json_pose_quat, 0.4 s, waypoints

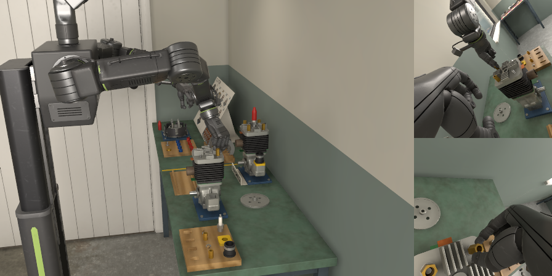R 515 -30 236, -11 17 -98, 56 -80 -21, 3, tips 10 27 104, 16 48 105, 6 38 53, -9 35 48, -18 35 43. L 447 228 314, 12 -29 -95, -35 88 -31, 18, tips 14 -18 90, 14 -60 91, 5 -36 62, -8 -34 55, -18 -32 50. Base. Camera 230 -1392 776, 17 93 -34, 98 -18 -2
{"right": {"position": [0.515, -0.030, 0.236], "rotation": [0.100, -0.948, -0.300, 0.026], "gripper": 0.003, "thumb": [0.010, 0.027, 0.104], "index": [0.016, 0.048, 0.105], "middle": [0.006, 0.038, 0.053], "ring": [-0.009, 0.035, 0.048], "little": [-0.018, 0.035, 0.043]}, "left": {"position": [0.447, 0.228, 0.314], "rotation": [0.031, -0.186, 0.970, -0.154], "gripper": 0.018, "thumb": [0.014, -0.018, 0.090], "index": [0.014, -0.060, 0.091], "middle": [0.005, -0.036, 0.062], "ring": [-0.008, -0.034, 0.055], "little": [-0.018, -0.032, 0.050]}, "base": [0.000, 0.000, 0.000]}

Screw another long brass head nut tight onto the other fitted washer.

{"right": {"position": [0.516, -0.030, 0.247], "rotation": [0.108, -0.876, -0.467, 0.057], "gripper": 0.008, "thumb": [0.010, 0.024, 0.105], "index": [0.016, 0.053, 0.105], "ring": [-0.008, 0.035, 0.048], "little": [-0.018, 0.034, 0.043]}, "left": {"position": [0.447, 0.228, 0.313], "middle": [0.005, -0.037, 0.062], "little": [-0.017, -0.033, 0.050]}}
